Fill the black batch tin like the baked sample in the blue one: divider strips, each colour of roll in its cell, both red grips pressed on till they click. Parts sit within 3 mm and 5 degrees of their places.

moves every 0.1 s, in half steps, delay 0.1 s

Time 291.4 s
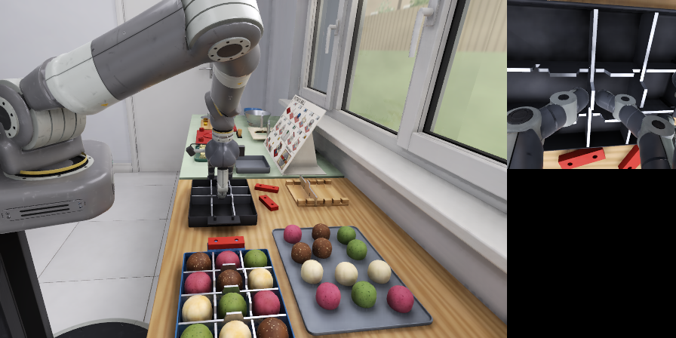C522 R481602458498599512486488598007t500484675i530597676m500515678r470595676e488489362

Ri500516490r500520488
R500492500t500498501i500515490r500518488
R500472500i500514489r500513490
R506454502500504500500i500511491m500499500r500510492
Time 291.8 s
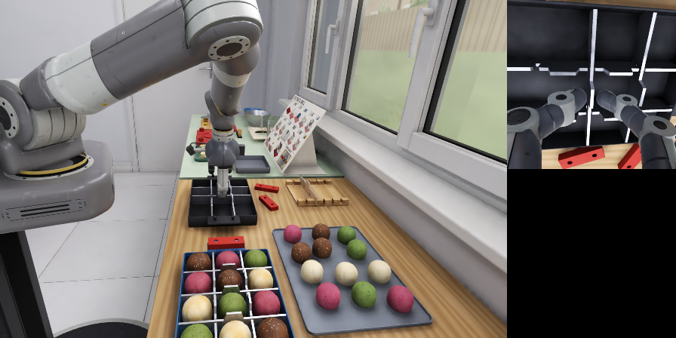C522 R481601458498599512486488598011t500482675i530615665m500516678r470617663e488489361

R525452507500516500500t500505498i500504496m500491497r500503498
R544464515499526502500t500501500i500504497m500499500r500503497e496490501
R553482519499532502500m500501501e506506514
R556496522500536500500r500502498
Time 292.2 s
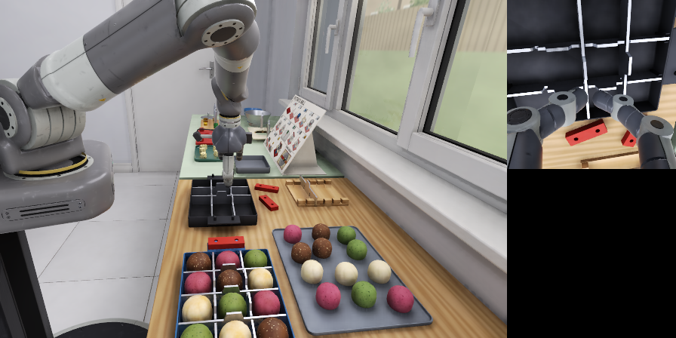C522 R487592460500599512500488599006t500483675i530624658m500512676r470623658e486485360

R557502521500536500500
R557500521500536500500
R558500521501536498500
R557500521501534498500e510510522
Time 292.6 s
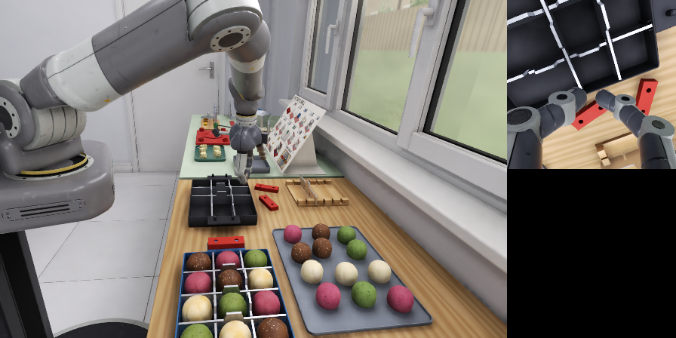C522 R500592465502599512528488595009t500482676i530624657m500515678r470625656e488486365

R557500521500534500500e512514524
R559500519500536500500e511510528
R557498521501536498500e510510530
R557500521501536498500e510512530
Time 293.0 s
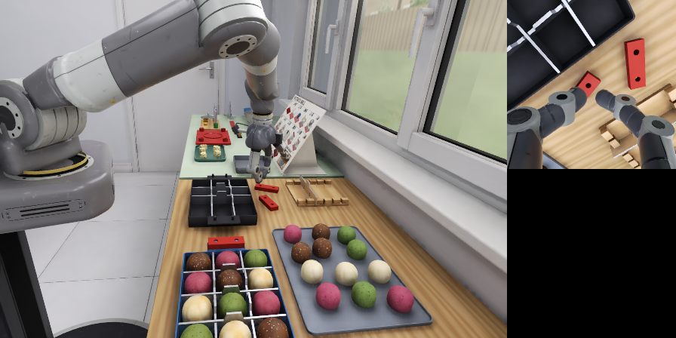C522 R513592470505599510552488584009t500482676i530624657m500515678r470625656e490488371

R557500521501536498500e509510534
R556498522501536498500e509512534
R557500521501534498500
R558500521500534500500
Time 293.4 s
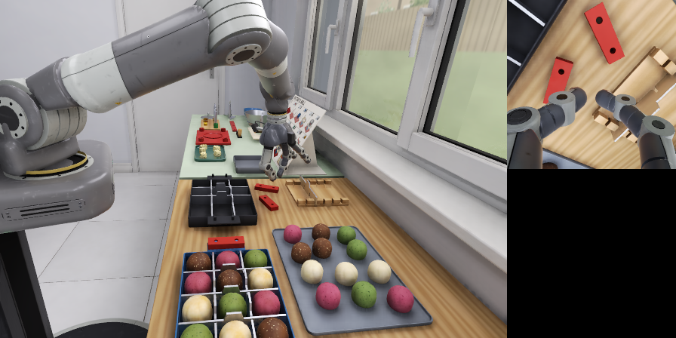C522 R525592474508599508574488567009t500482676i530624657m500515678r470625656e492491378

R557500521500536500500
R556500522501536498500
R557500521501536498500
R557500521501536498500e507522542
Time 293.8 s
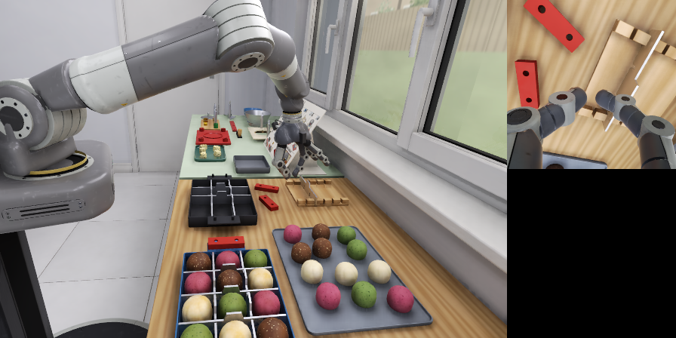C522 R538592479510599506589489544009t500482676i530624657m500515678r470625656e494494387

R557502521501534498500e507526542
R551504519501530498500e505524541
R540512514501524498500e506524535
R526518510499516498500
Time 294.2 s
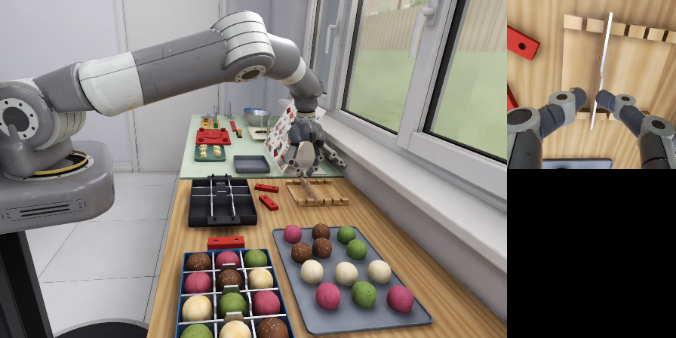C522 R551593483511599503598489519009t500482676i530624657m500515678r470625656e495501398

R513512504501508498500
hold
hold
hold
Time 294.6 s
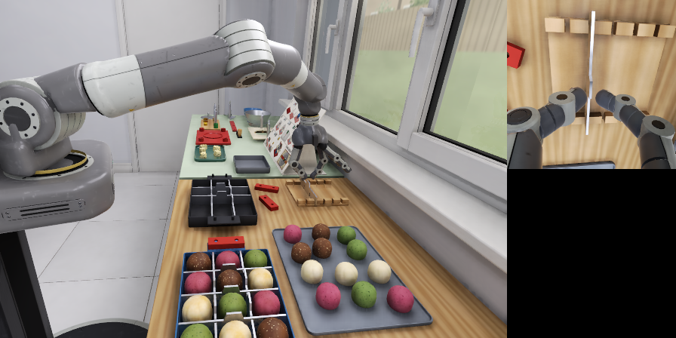C522 R552595484511599502598488515009t500482676i530624657m500515678r470625656e496502400

R499516502
R500530500498500499500
R500530500
R500520500
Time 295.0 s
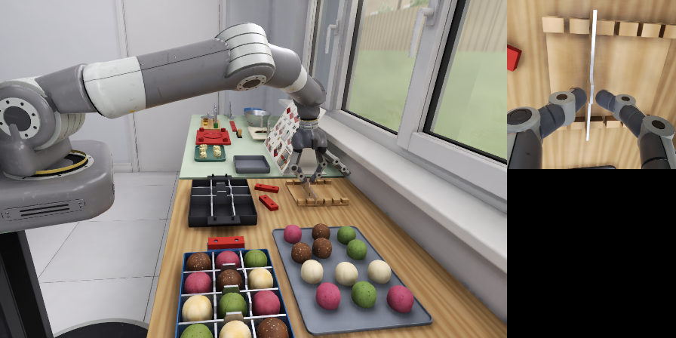C522 R552599484512599502598488515009t500482676i530624657m500515678r470625656e496504400

hold
hold
hold
Rt500505500m500495500
hold
